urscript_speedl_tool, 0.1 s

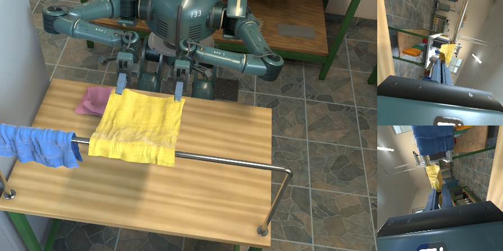R -144 1039 921, -11 12 -99, 1 99 12, 10. L 37 1044 903, -12 13 -98, -2 -99 -13, 2. Base. Camera 2210, 6 79 61, 100 -7 0

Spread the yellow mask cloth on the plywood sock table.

speedl(in_tool([-0.004, 0.000, -0.094, -0.33, -0.01, 0.00]), a=5) # right
rq_move(242) # right
speedl(in_tool([-0.003, -0.004, -0.085, 0.37, 0.07, -0.02]), a=5) # left
rq_move(254) # left
set_base([0.000, 0.000, 0.00])
